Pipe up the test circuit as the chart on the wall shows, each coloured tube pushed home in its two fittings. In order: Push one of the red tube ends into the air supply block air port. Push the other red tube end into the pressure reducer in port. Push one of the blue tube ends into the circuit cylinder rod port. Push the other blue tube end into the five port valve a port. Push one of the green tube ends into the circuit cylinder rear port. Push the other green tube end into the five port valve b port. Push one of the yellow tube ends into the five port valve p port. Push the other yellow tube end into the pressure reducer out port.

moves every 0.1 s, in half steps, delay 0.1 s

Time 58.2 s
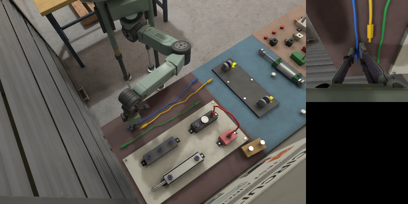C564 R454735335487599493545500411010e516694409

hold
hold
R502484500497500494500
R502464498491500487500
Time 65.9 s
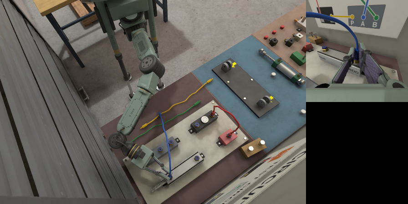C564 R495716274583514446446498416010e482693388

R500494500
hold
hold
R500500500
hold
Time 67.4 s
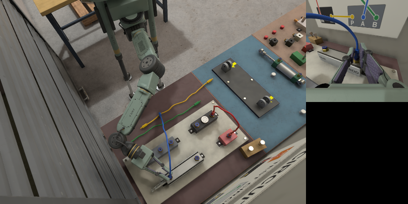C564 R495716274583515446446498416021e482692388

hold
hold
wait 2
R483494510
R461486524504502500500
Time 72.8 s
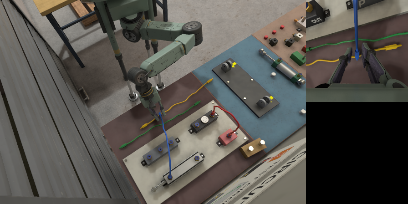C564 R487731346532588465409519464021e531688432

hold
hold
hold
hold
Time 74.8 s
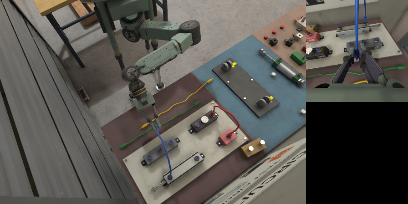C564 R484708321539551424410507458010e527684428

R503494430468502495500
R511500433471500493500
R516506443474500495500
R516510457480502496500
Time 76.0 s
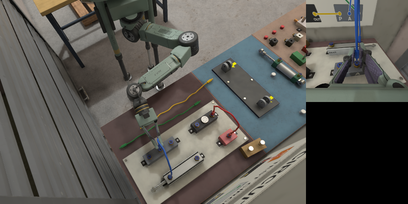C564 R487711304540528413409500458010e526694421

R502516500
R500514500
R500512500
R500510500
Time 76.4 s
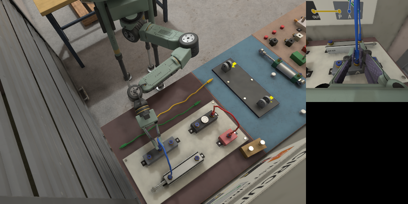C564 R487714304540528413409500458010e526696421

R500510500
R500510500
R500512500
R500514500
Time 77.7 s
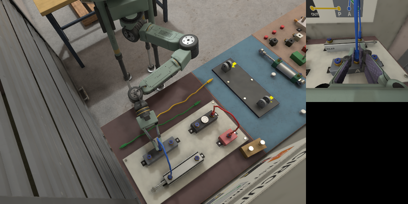C564 R487717304540527413409499458010e527699420

R500530498508500503500
R500528498
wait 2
R500520498
R500512498506500503500
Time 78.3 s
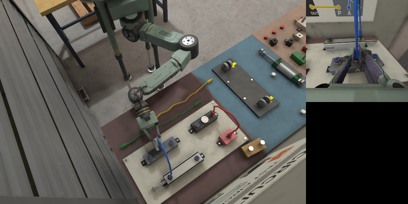C564 R487718304540527413409499458010e526699420

R500506498504500500500
R500500500500500500500e498492500
R498496500
R498494500
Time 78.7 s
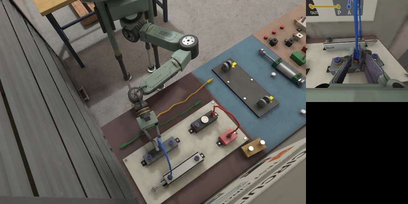C564 R487718304540528413409499458010e526698420

hold
hold
R500500500500500500500
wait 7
R500500500500500500516
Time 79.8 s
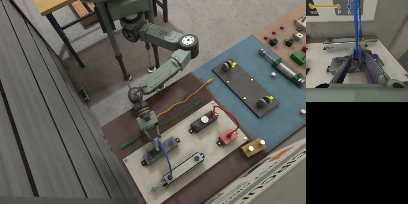C564 R487717304541529413409499458010e526698420

hold
hold
hold
hold
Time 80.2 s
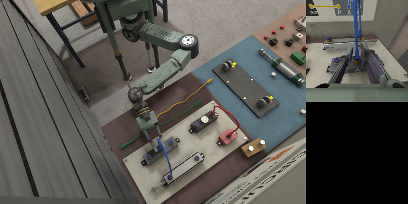C564 R487717304540529413409499458027e526698420

hold
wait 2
R495494508502496504500
R492488517501490510500
R487484527504486517500
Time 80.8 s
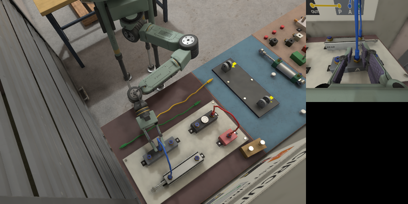C564 R486716305542530415411497455026e526697420

R485484533506482521500
R483484534508478525500
R480484536509474527500
R479486530511474529500
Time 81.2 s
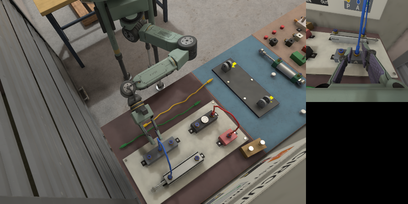C564 R483713313548543423420485441026e523696416

R476490524509474529500e471488469
R474494518509474527500e467468473
R475496514509474527500e466466475
R473498509509474529500e466474475
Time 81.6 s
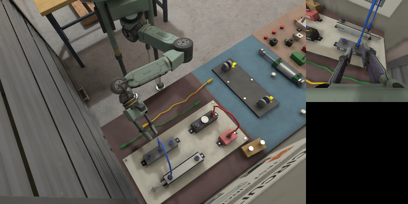C564 R477711317551558436437474427026e517691411

R472502503509476529500e466474477
R470502499509476527500e464480474
R468502497509476527500e462480474
R468506495509476529500e462478476
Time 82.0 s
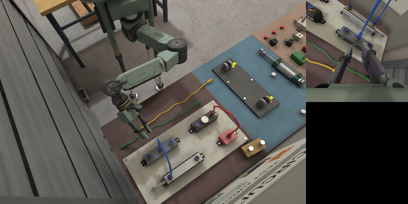C564 R472711317548570448455469416026e511688407

R469506493509474529500e462486476
R469506493509476527500e466498477
R467506493509476527500e466488481
R469506493509476529500e468492481
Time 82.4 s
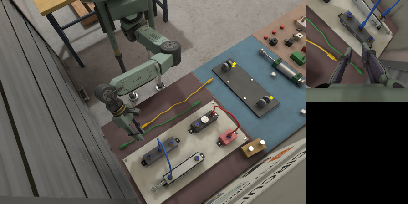C564 R464713315540584463480469407026e501684400

R469506493507476529500e470502479
R471512491509476529500
R471510493509476527500e473502483
R472512495509476527500e479494490
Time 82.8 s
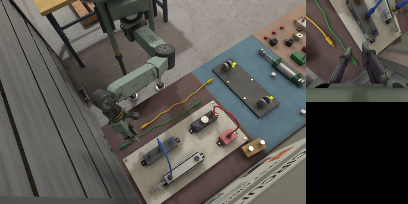C564 R458715314527593475504473404026e495685396

R473512493507474527500e481500490
R473514493507476529500
R475518493509476529500
R476520496509476529500
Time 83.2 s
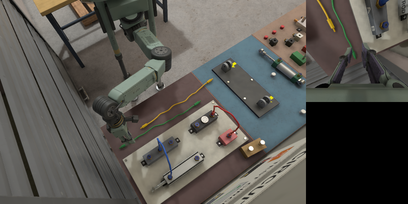C564 R452718313511598485526482405026e492687394

R476520496509476527500
R480520496508476525500e500514496
R482520496508478525500e506506501
R488518497506482521500e508506501
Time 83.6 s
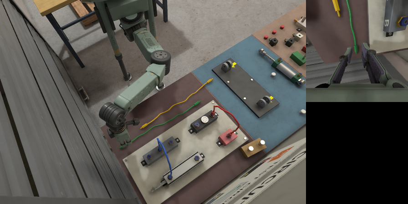C564 R448722312494599491544495410026e492690393

R490514497505488515500
hold
R498502500500498502500
hold
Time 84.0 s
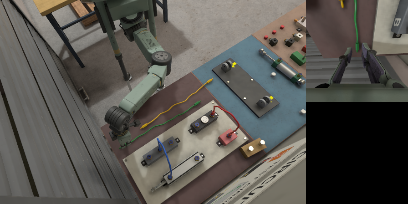C564 R446724311488599493549500413026e492692393

hold
R502514500
R500526500
R500538498
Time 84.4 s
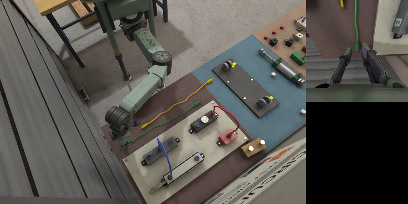C564 R447727311488599493550500413026e493693393

R498540498
R500540500
R500532500
R500518500
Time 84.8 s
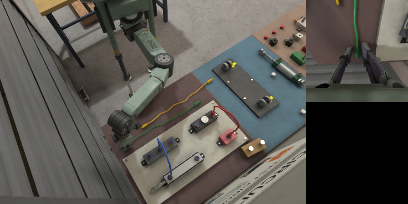C564 R446734311488599493549500413026e495696393

hold
hold
R500502500502500502473
hold
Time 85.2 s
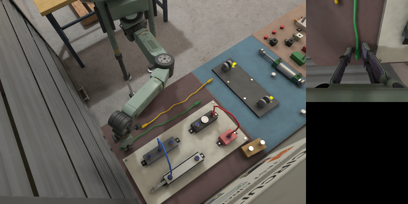C564 R446735311487599492549500413026e495697393

R500502500500500500500
hold
hold
hold
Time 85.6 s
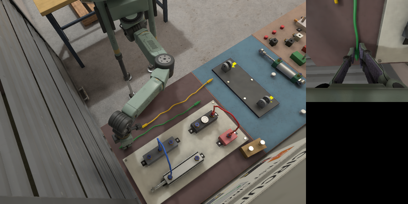C564 R446735311487599492549500413011e495697393

hold
hold
hold
hold
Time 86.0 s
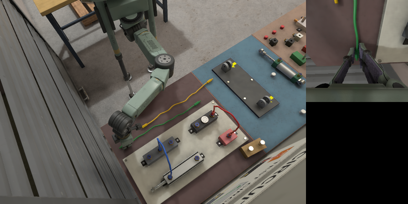C564 R446735311487599492549500413010e495697393

R504482502497500494500
R508460505493502487500
R513432509490502481500
R519416512486502477500
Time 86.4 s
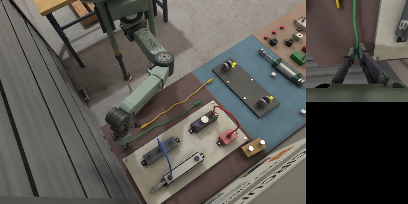C564 R448728312495599488548492413010e495692394

R525408516483504472500
R530406521481504468500
R534408523481504466500
R538412526483502468500e507442533
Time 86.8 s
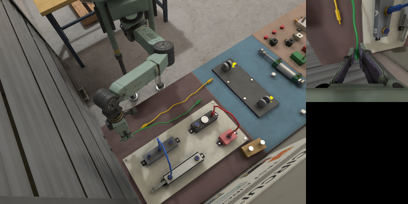C564 R454708316516595475542470414010e496677400

R541414528481504468500e512448537
R545418533481504466500
R547424535481502468500
R549426537481502468500e524472539
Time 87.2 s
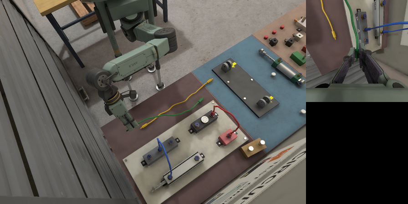C564 R462693322535586463532452418010e498669407

R551430537483502468500e529482537
R553432537483504466500e531486537
R552430539481504466500e530486539
R552430539481502468500e530482547
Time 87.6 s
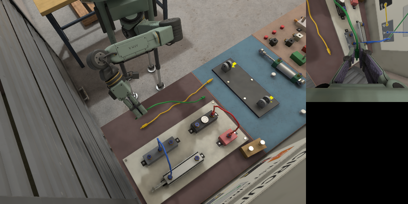C564 R474676331554567449514433427010e506663418

R553430537483502468500e530486545
R551430537483502468500e532494541
R552430539481502468500e531492549
R552430539481502466500e533496551
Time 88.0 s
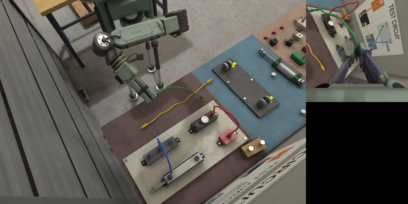C564 R485661339566546440496423436010e513661428

R551432537481502466500e536506546
R545444531481502468500e534506547
R531486511486502475500
R514532485492502481500
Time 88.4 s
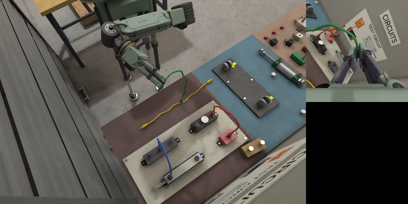C564 R494650346572523434477419447010e520662437

R508562455501502486500
R512574435509504487500e508546457
R519576426513504487500e509554451
R522578420514506485500
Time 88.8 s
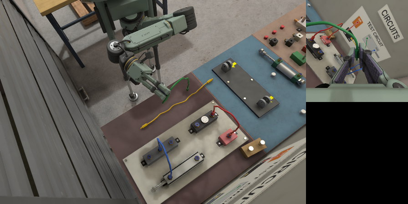C564 R497665334573518434468424444010e521670430

R526574424516506483500
R529570428520508480500
R537572429524508478500
R541570432526510476500
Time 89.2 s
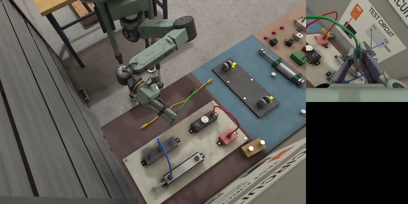C564 R502678320573517433457435437010e521674426

R540562442527510474500
R541558448525508474500
R541554452525508474500
R541550456527510474500e495502491
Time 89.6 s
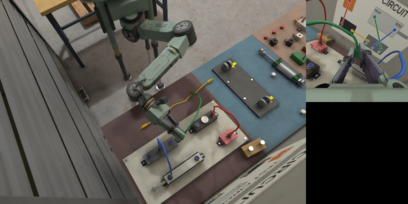C564 R512693306572516432442460429010e520678421

R542546460527510474500
R542540464527508474500
R540542464527508474500
R535538467522508478500
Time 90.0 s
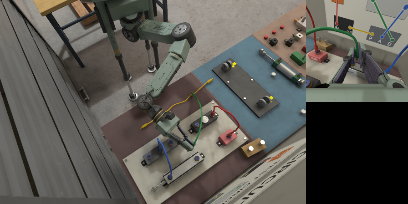C564 R519701299571515431433483428010e519679420

R529528475518506484500
R522520482513504487500
R509510491507502493500
R504504496
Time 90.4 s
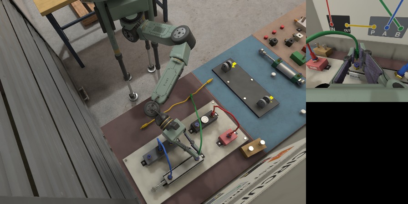C564 R525707294570515430429500429010e518681418

hold
R500500500
hold
hold
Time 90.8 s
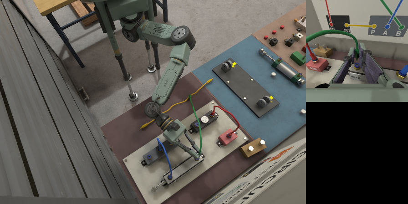C564 R525707294570515430429500429010e518681417

hold
hold
hold
hold
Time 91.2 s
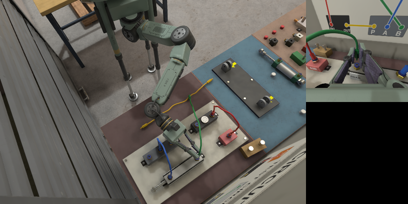C564 R525707294570515430429500429010e518681417

hold
R500506500
R500512500
R500518498500500502500
R502518498
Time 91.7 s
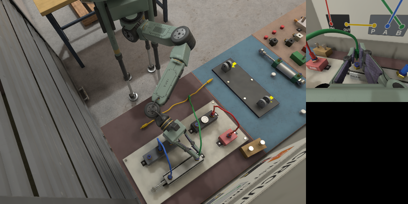C564 R525709294570515430429500429010e519682417

R502516500
R500512500
R500510500
R500510500
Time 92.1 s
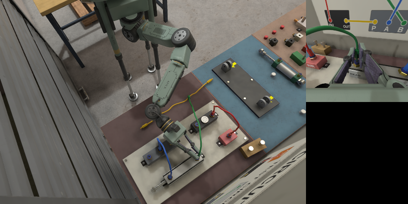C564 R525712293570516430429499429010e519684417

R500510500
R500510500e500500500
R500512500500500500500
R502514500
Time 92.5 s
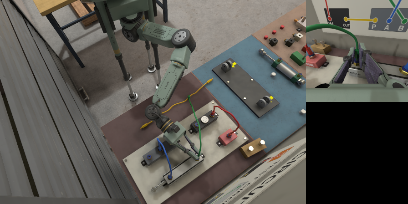C564 R525713293570515430429499429010e519684416

R502514500
hold
hold
hold
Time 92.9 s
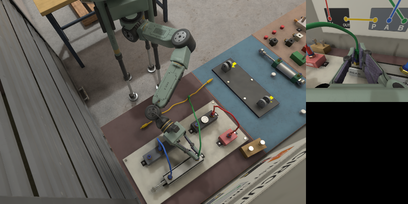C564 R525714294570514430429499429010e519685416

R502516498
R502520498
R502526498504500504500
R502530498
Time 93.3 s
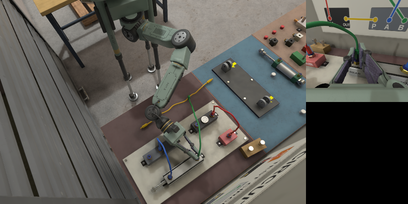C564 R525714294570514430429498429010e519685416

R502536498507500507500
R502540496
hold
hold
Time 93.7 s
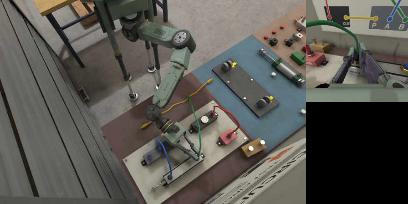C564 R525715294570515430430498429010e519686416

hold
hold
R502522498
R502514498504500502500
R500506498
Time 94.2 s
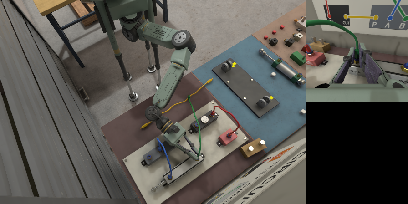C564 R525716294570515430429498429010e519686416

R500500498502500500500
R500496498
R500494498
hold
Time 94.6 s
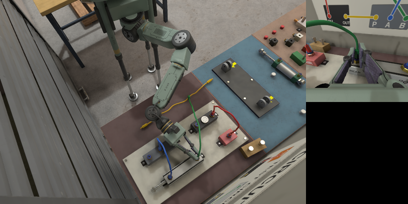C564 R525716293570516430430499429010e519686416

hold
R500500500
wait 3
R500500500500500500516
hold
hold
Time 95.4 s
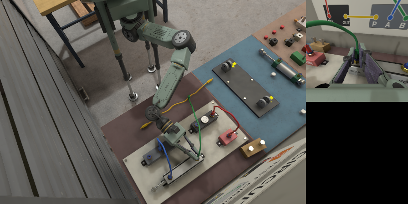C564 R525716293570516430430499429012e519686416

R500500500
hold
hold
hold
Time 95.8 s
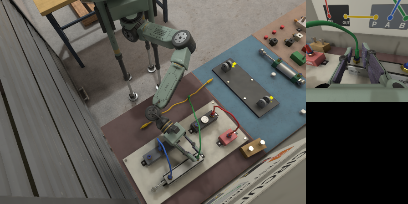C564 R525715293570516430430499429026e519686416

hold
R487494513502502500500
R471488529504502500500
R453482548506502503500
R442484557512502505500
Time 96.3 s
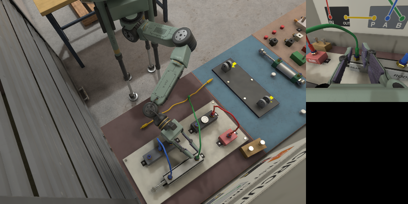C564 R519713299569518430429500430026e520682419

R431484568520504506500e507470529
R425484573525506509500e513486527
R424486575529508509500e518506522
R431490574533508509500e519518514
